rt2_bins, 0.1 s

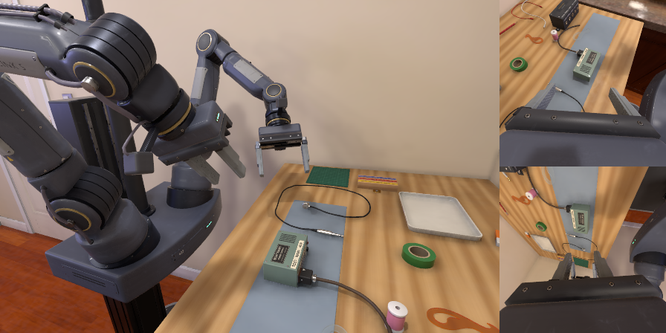R 385 -170 255, 24 56 -80, -94 -5 -32, 42. L 415 78 170, 28 -63 -72, -93 -36 -5, 104. Base. Camera 580 -518 413, -37 86 -35, 92 38 -5

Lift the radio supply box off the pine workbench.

0 132 128 125 121 122 140 158 134 117 120 133 131 117 14 128 128 128
